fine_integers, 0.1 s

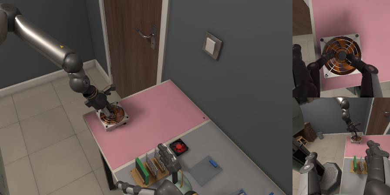R 435 -151 277, -18 93 -33, 98 17 -7, 126, tips 0 -75 145, 23 74 147, 0 74 147, -23 74 147. L 511 265 47, 43 -9 -90, -20 -98 0, 33, tips 0 26 145, 23 -99 132, 0 -25 147, -23 -100 131. Camera 285 -385 846, 37 58 -72, 85 -52 2
43469,-15076,27748,-13314,-15049,-8609,12610,0,-7529,14510,2303,7362,14675,0,7362,14675,-2303,7362,14675,51090,26480,4672,30044,-3026,6981,3282,0,2597,14497,2303,-9901,13192,0,-2456,14686,-2303,-10044,13095

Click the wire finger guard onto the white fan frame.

43486,-15086,27731,-13315,-15051,-8608,12610,0,-7528,14510,2303,7361,14675,0,7361,14675,-2303,7361,14675,51080,26477,4646,30056,-3027,6962,3537,0,2707,14508,2303,-10232,12998,0,-2525,14679,-2303,-10213,12955
